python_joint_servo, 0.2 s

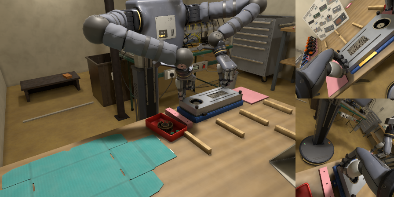R joints 94 43 -113 102 128 -64 -89, 410 -133 73, -1 -1 -100, -67 75 0, 4, tips 14 35 124, 24 53 126, 6 54 125, -10 41 57, -21 40 52. L joints 101 42 -126 136 35 -67 102, 416 123 73, -1 1 -100, -98 18 1, 3, tips 14 -37 125, 24 -57 126, 6 -54 125, -9 -41 57, -21 -40 52. Torso joints 718. Base. Camera 1061 -686 468, -78 46 -43, 53 85 -4
right.servo_j([1.635, 0.753, -1.966, 1.783, 2.235, -1.122, -1.550])
right.gripper.move(0.004)
right.move_thumb(0.014, 0.035, 0.124)
right.move_index(0.024, 0.053, 0.126)
right.move_middle(0.006, 0.054, 0.125)
right.move_ring(-0.010, 0.041, 0.057)
right.move_little(-0.021, 0.040, 0.052)
left.servo_j([1.768, 0.731, -2.196, 2.382, 0.604, -1.175, 1.780])
left.gripper.move(0.003)
left.move_thumb(0.014, -0.037, 0.125)
left.move_index(0.024, -0.057, 0.126)
left.move_middle(0.006, -0.054, 0.125)
left.move_ring(-0.009, -0.041, 0.057)
left.move_little(-0.021, -0.040, 0.052)
torso.move(0.718)
base.move(0.000, 0.000, 0.000)

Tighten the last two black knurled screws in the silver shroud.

right.servo_j([1.682, 0.885, -2.033, 1.936, 2.140, -0.825, -1.155])
right.gripper.move(0.000)
right.move_thumb(0.016, 0.049, 0.120)
right.move_index(0.022, 0.047, 0.124)
right.move_middle(0.006, 0.047, 0.122)
left.servo_j([1.844, 0.846, -2.280, 2.330, 0.639, -0.764, 1.294])
left.gripper.move(0.000)
left.move_thumb(0.016, -0.051, 0.120)
left.move_index(0.022, -0.049, 0.123)
left.move_middle(0.006, -0.051, 0.123)
left.move_ring(-0.010, -0.041, 0.057)
left.move_little(-0.021, -0.041, 0.051)
